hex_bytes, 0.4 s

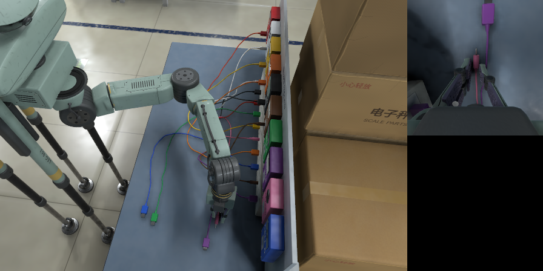R 52 955 340, -3 99 -13, -97 0 22, 17. Base. Camera 975, 0 82 57, 100 0 0

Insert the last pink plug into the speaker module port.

8008008007F4819800FFF800800800
